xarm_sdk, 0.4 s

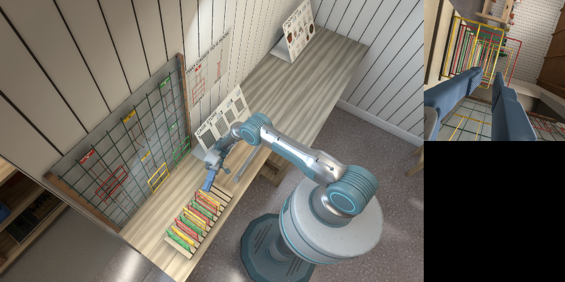R 526 144 166, -23 97 -9, 1 10 100, 24. Base. Camera 254 536 1467, 27 -42 -87, -82 -57 2
arm.set_servo_cartesian([526.3, 144.4, 166.2, 95.3, -1.7, -166.9])
arm.set_gripper_position(227)
base.move(0.0, 0.0, 0.0)

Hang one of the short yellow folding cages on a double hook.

arm.set_servo_cartesian([526.2, 173.1, 160.7, 95.3, -1.8, -167.0])
arm.set_gripper_position(0)
